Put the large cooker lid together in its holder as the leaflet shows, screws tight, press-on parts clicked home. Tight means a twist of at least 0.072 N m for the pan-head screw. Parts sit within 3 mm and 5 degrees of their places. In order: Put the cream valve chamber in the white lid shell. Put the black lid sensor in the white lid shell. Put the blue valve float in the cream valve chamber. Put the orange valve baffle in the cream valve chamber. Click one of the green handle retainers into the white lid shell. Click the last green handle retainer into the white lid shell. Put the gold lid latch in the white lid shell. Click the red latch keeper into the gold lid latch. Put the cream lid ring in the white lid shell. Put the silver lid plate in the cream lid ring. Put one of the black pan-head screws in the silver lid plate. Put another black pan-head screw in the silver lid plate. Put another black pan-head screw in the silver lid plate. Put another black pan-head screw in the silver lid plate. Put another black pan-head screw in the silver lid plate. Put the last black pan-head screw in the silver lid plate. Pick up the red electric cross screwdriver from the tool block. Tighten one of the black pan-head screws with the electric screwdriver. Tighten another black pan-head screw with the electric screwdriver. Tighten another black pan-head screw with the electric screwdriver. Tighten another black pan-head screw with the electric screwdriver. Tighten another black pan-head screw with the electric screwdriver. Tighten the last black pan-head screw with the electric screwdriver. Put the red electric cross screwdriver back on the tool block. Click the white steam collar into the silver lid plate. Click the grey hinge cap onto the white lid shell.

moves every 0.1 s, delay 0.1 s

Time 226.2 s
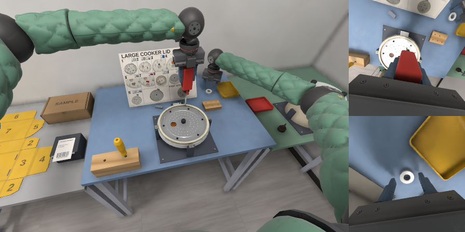C548 R556663454500600500593500464060e628595349 L511599389500600501598499522042e391539346 E490548

L446487467
L447492468e451499473
L447493467e451500470
L447494464e451502467
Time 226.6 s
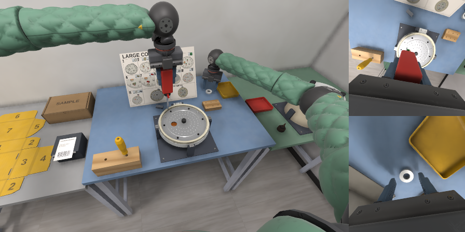C548 R557663455500600500593500464060e629595351 L491594376501600501598499522042e370537337 E490548

L447495462e454504465
L447498461e453504461
L448500462
L449502462
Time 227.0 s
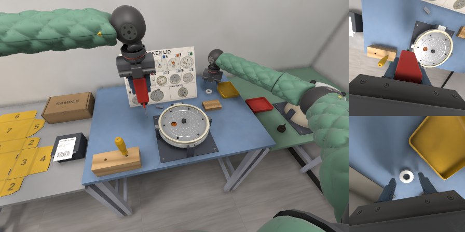C548 R557663455500600500593500464060e629595350 L469593361500600501598499522042e349537320 E490548

L450505461
L451508460e460510450
L452510458e461511446
L456514458e465514446
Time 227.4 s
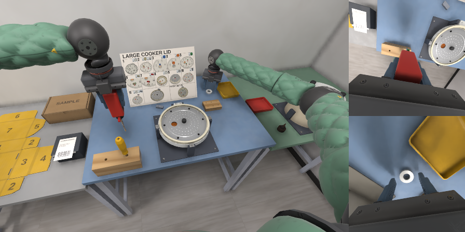C548 R557664455500600500593500464060e629595350 L448596346500600501598499522042e330540299 E490548

L460521458e468517446
L471527466e479517460
R500499499 L483530477e488516476
L493524489
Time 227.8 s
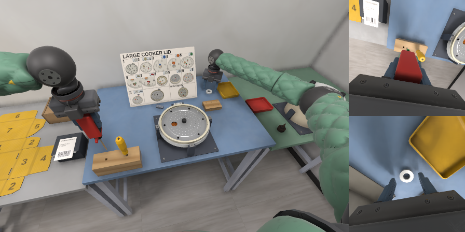C548 R558663456500600500593500464060e630595351 L432605330501600501598499522042e318546278 E490548

L498516496
L501506499
hold
hold
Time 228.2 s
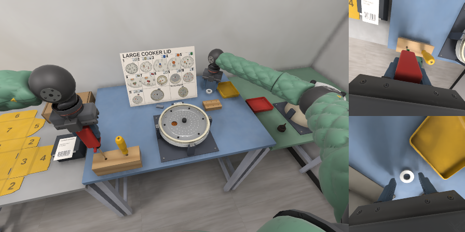C548 R557663456500600500593500464060e629595351 L430612327500600500598500522042e316549274 E490548

hold
hold
hold
hold
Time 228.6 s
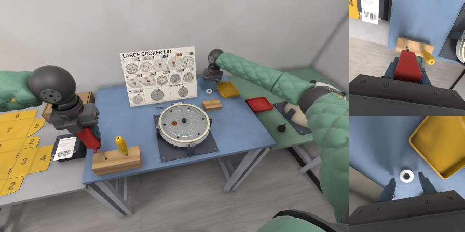C548 R557663456500600500593500464060e630595351 L430612327500600501598500522042e316549274 E490548

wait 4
L501498499
L502498499
hold
hold
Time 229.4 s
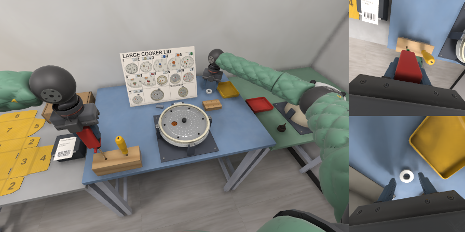C548 R557663456500600500593500464060e630595351 L431612327500600500598500522042e316549275 E490548

hold
L500499499
L500502499
L500506499
L500510499
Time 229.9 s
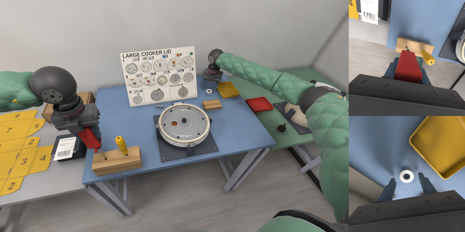C548 R557663456500600500593500464060e630595351 L431613327500600500598500522042e316550275 E490548

L500516499
L500521499
L500524498
L500523498
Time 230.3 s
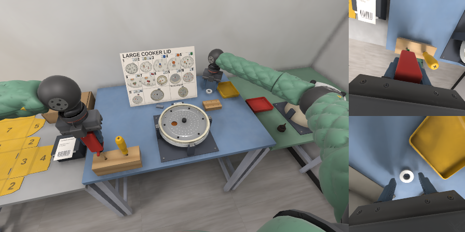C548 R557663456500600500593500464060e630595351 L430620327500600500598500522042e316553275 E490548

L500518499
L501511499e502503505
L501506499
L501502499
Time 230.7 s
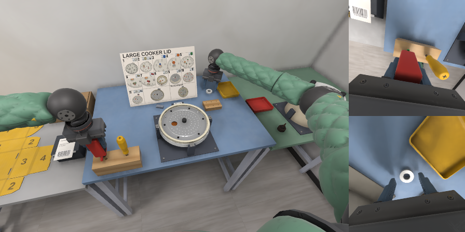C548 R557663456500600500593500464060e630595351 L430629327500600500598500522042e317558275 E490548

L500500498
hold
L500498499
hold
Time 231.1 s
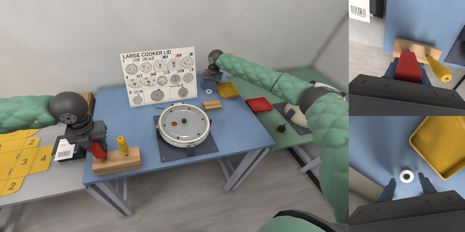C548 R557664456500600500593500464060e629595351 L430631327500600500598500522042e317558275 E490548

L501498499500500500512
hold
hold
L500499499
R500499499 L500497499
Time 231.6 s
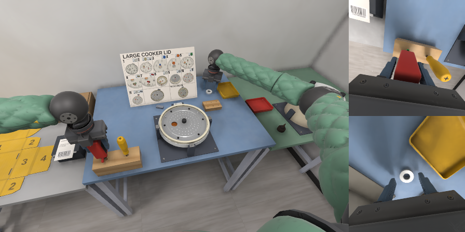C548 R557664456500600500593500464060e629595351 L430631327500600500598500522054e317558276 E490548

R500504499 L500485498
R500508499 L500470498
R500508499 L500458499
R500506499 L500451501
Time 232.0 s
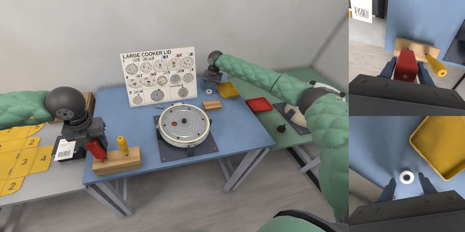C548 R557666456500600500593500464060e629596351 L430625327500600500598500522054e316556275 E490548

R500504499 L500458508e503481506
R500502499500501500460 L500473518500501500510e507485513
R500500499500501500460 L500491535500503500500
R500498500500500500460 L500506548500505500500
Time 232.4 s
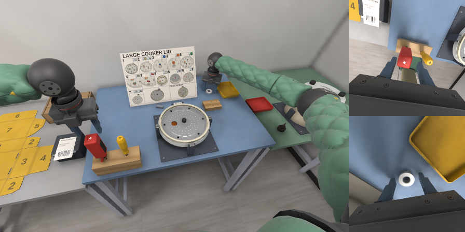C548 R557668456500600500593500463060e628597351 L430608331500600501598500521057e317547276 E490548

R500499499500500500461 L499519555500507500500
R500499499 L499525556500508500500e517512533
L499529553500509500500e519511533
L500531553501510500500
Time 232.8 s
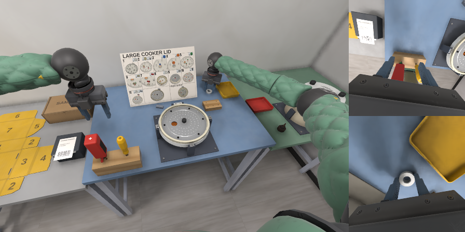C548 R557668456500600500593500463039e628597351 L430615353501600500599499512064e322550287 E490548

L499533553501510500500
L499533552501510500500
L499535552501510500500
L499535550501510501500e525516532
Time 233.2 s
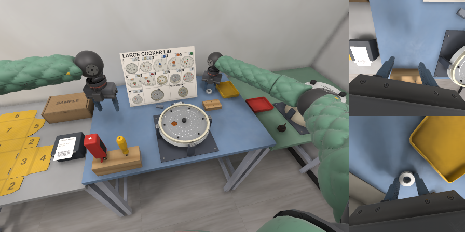C548 R557667455500600500593500463039e628597351 L429628376501600499600499498064e330555299 E490548

L499534548501509501500e526516531
L499532543501507500500e526516529
L499530539501506500500
L499526535501505500500
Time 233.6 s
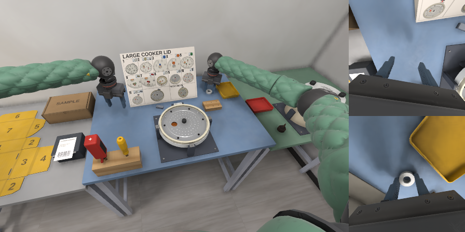C548 R557668455500600500593500463039e628597350 L429643396501600499599499485064e339562310 E490548

L499523528501504500500
L499517521
L499509510
L499503502
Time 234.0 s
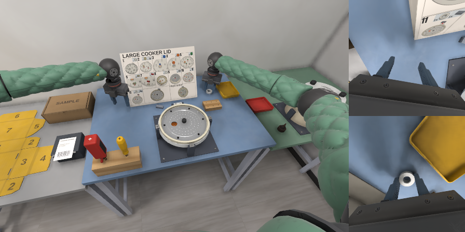C548 R557668455500600500593500463039e629597350 L429652409501600499598499480064e346566317 E490548

hold
hold
R500493499
R500485497
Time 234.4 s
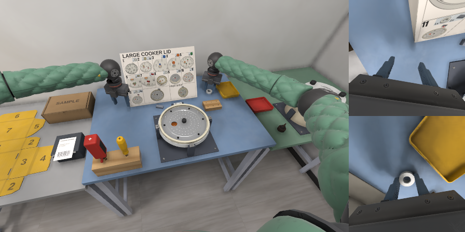C548 R557668455500600500593500463039e629597350 L429654409501600500598499480064e346567317 E490548

R499470487
R498459474e513487496
R493455460e519485492
R486457451
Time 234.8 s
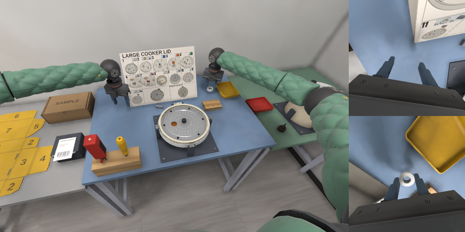C548 R557658450500600500593500463039e634593348 L429654409501600500598499480064e346567317 E490548

R477462447 L499499499
R471466446
R467472448
R463474449
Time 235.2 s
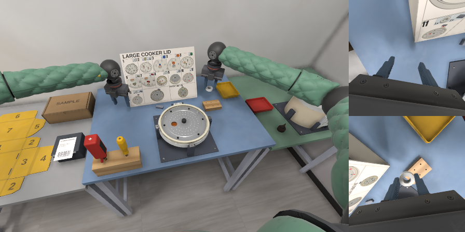C548 R549642429500600501593500463039e643589343 L428654410501600500598499480064e346567318 E490548

R460476449e491501507
R458479449e487502510
R454482449e481506513
R454485451e477508515
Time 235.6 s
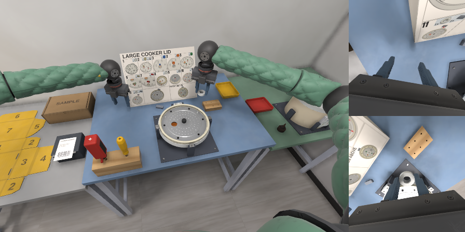C548 R533633408500600500593500463039e642589344 L429654410501600500598499480064e346567317 E490548

R453488451e473508517
R453493450500499500500
R456501450
R459508449
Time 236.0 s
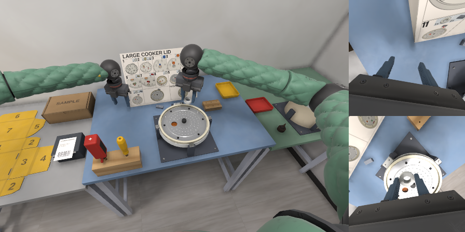C548 R514628388500600500593500463039e633591350 L429654410501600500598499480064e346567318 E490548

R471518460
R483524473
R493522487
R498513495
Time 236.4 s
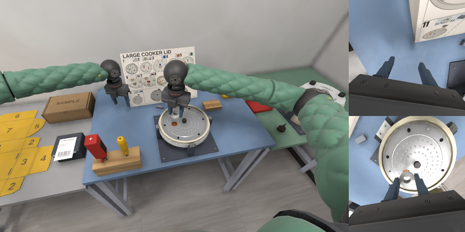C548 R502635372501600500593500464039e625599352 L429654410501600500598499480064e347567318 E490548

R501505499
hold
hold
hold
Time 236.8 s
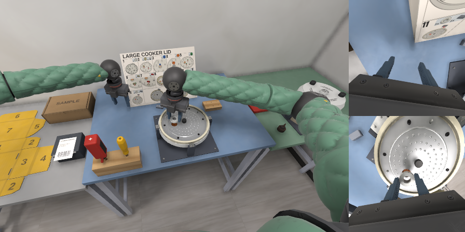C548 R501639371500600500593500464039e624602351 L429654410501600500598499480064e346567318 E490548

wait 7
R500500499499500500500
R499502498498500501500
R499504498497500502500
R500505499497500502500
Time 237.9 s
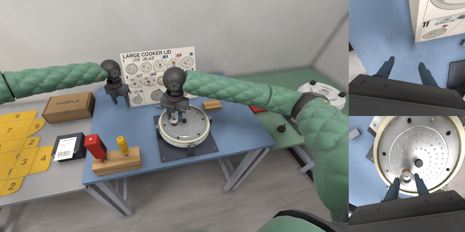C548 R501640370499600498593500464039e624602351 L429654410501600500598499480064e346567318 E490548

R500504499497500501500
R500504499496500501500
R500504499497500501500
R500505499
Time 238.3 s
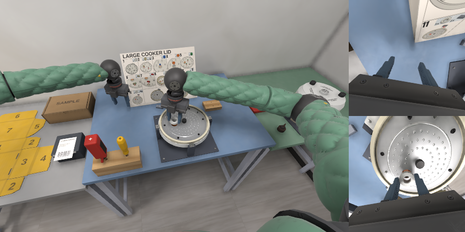C548 R501642371497600493593500464039e624604350 L429654410501600500598499480064e346567318 E490548

R500505499
R500505499
R501504499
R500504499
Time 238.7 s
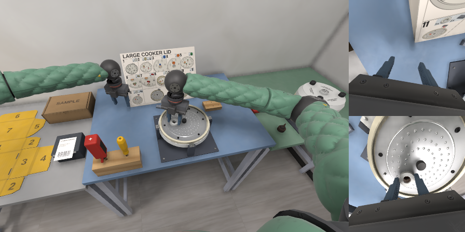C548 R501645370497600492593500464039e625605349 L429654410501600500598499480064e346567318 E490548

R500504499
hold
R500499499
hold
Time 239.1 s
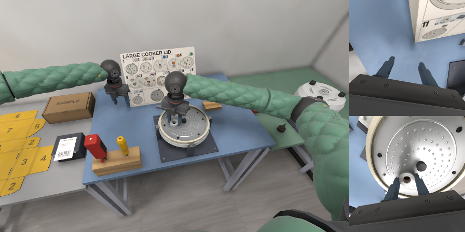C548 R501646371497600492593500464039e625605349 L429654410501600500598499480064e346567318 E490548

hold
hold
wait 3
R501499500
R501499501
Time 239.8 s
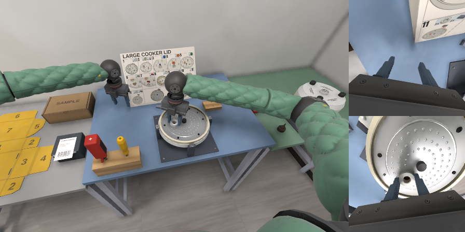C548 R501646371497600492593500464039e625605349 L429654410501600500598499480064e346567318 E490548

R501499501
hold
R500499500501500500500
R500500499502500499500
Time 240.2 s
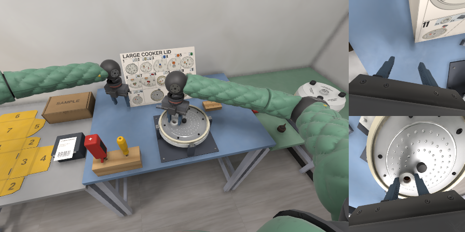C548 R501646371497600492593500464039e625605349 L429654410501600500598499480064e346567318 E490548

R500500499504500498500
R500500499505500498500
R500500498505500499500
R500500498503500499500
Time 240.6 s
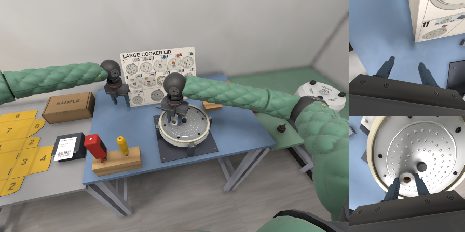C548 R501646371499600498593500464039e624605350 L429654410501600500598499480064e346567318 E490548

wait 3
R500502498
R500505498
R500507498
R500509498500500500500
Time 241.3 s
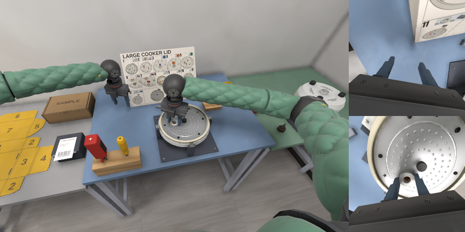C548 R501647371500600500593500464039e624605350 L429654410501600500598499480064e346567318 E490548

R500509498
R500510498
R500511498
hold
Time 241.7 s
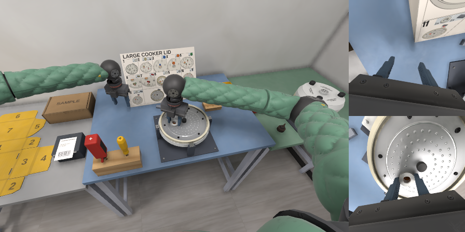C548 R501647372500600501593500464039e624605350 L429654410501600500598499480064e347568319 E490548

hold
R500507498
R500503498499500500510
R500503498500500500508
hold
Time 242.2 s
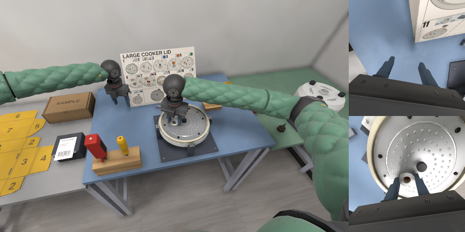C548 R501647372500600500593500464039e624605350 L429654410501600500598499480064e347568318 E490548

R500502498
R500496498
R501485498
R503472499 L502495498
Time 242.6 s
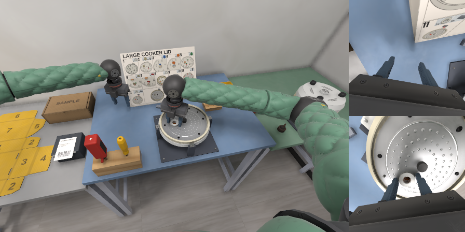C548 R501647371500600500593500464047e624606349 L429654410501600500598499480064e347567318 E490548

R512464502 L508485499
R525462504499500500540 L517475502
R540465507499500500540 L533474506
R552472509500500500540e541476482 L548480509
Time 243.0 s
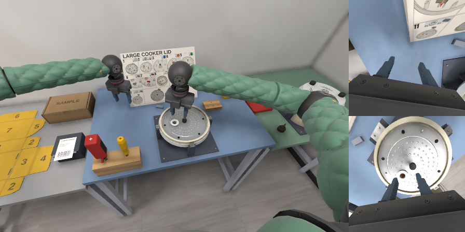C548 R508632372500600500593500464049e629600350 L434647411501600500598499480064e348565319 E490548

R559479511500500500540e547476475 L557490511
R560484511500500500529e545479471 L557501511
R560489511e543481468 L556511510
R560491511e541481466 L554517509
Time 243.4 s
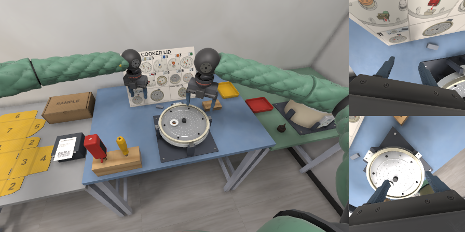C548 R532625377500600500593500464106e647589339 L456645416500600500598500480064e361565331 E490548

R558494511500500500500e537482466 L547523509
R558495511 L540528508
R558497511 L528530505
R558497510 L516527502
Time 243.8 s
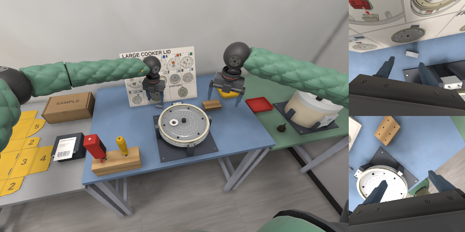C548 R557622383500600500593500464110e665580323 L475656420500600499598500480064e377571340 E490548

R554497509 L506519500
R549497509 L501509499
R539498507 L499503499
R528498505
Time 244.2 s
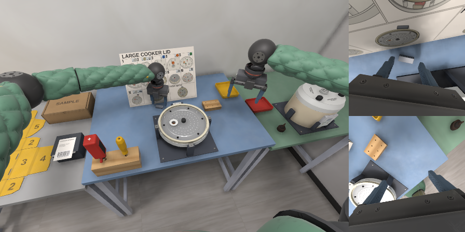C548 R579622387500600500593500464110e676573308 L478663420500600500598500480064e382576342 E490548

R514498502
hold
hold
R499498499
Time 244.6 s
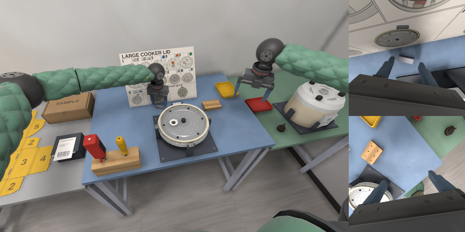C548 R585622388500600500593500464110e679570303 L478664421501600500598499480064e382576342 E490548

hold
hold
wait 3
R498499499 L498499498
hold
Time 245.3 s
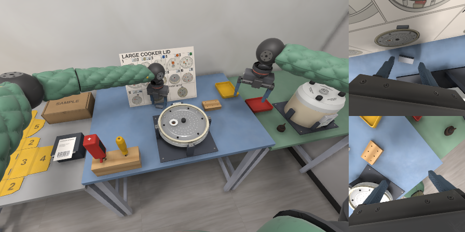C548 R585622388500600500593500464110e679570303 L478664420501600500598499480064e382576342 E490548

R498498499
L499498499
hold
Re497499504 L499499499
